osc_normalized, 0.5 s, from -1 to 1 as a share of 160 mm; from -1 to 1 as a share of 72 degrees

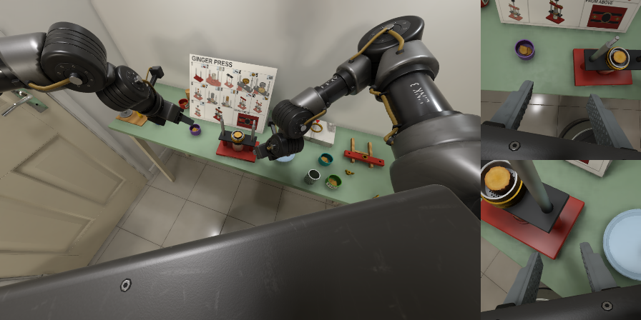R 474 -182 101, 52 12 -85, 23 -97 0, 46. L 557 94 257, 40 -34 -85, -64 -76 0, 66. Base. Camera 118 -15 649, 51 -11 -85, -21 -98 0

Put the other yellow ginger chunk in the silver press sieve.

[0.048, -0.573, -0.069, -0.003, 0.001, 0.255, 0.16, 0.000, -0.002, 0.000, 0.000, 0.000, 0.000, -0.19, 0.000, 0.000, 0.000]
